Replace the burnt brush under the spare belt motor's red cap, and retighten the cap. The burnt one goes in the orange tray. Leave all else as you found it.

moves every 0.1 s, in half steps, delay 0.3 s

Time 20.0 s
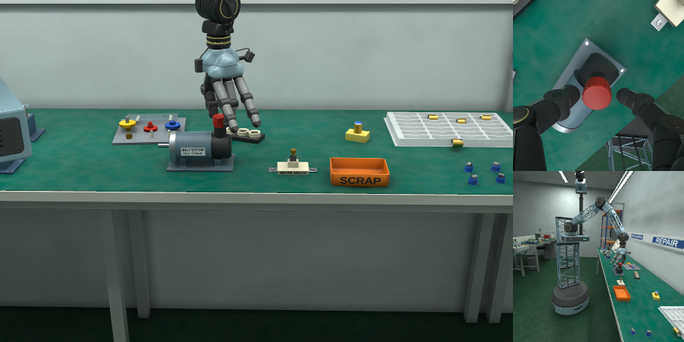C524 R477634634500600500545500411046t500464675i530625657m500533678r470622660e422478579

R500502498500574500500t500499501m500499500r500503497
R500500500500552500500t500503501m500496500
R502500500500530500500t500506501m500492500
R502500500500512500500t500510500m500490500
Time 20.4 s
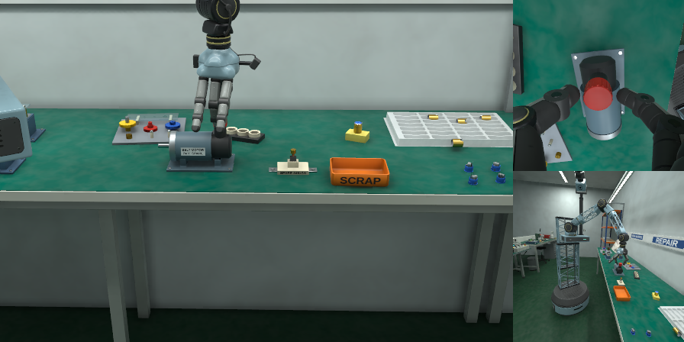C524 R476634634500600500469500405046t500464676i530625657m500533678r470621660e411482586

Rt500506500m500495500
R500500500500482500500t500506500m500499500
R500500500500456500500t500506498i500499501m500490497r500503497
R500498500500432500500t500515495i500495504m500475491r500500499
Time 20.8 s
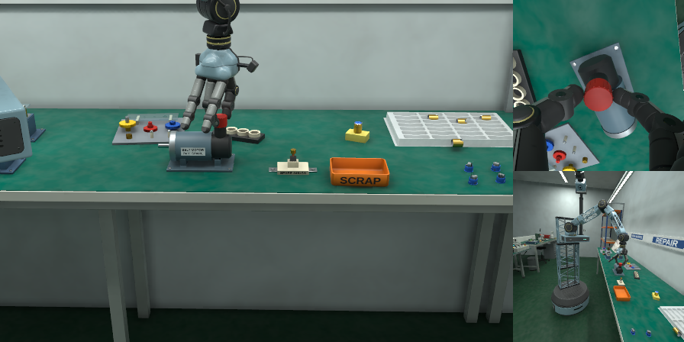C524 R477634634500600500456500410033t500471676i530625657m500527679r470621661e409482587

R498498500500412498500t500523490i500493506m500463483r500496503
R500498500500400498500i500493506m500465484r500494505
R500498498502398500500t500523491i500492506m500466485r500495504
R500496498502398500500t500522492i500492506m500467486r500496503
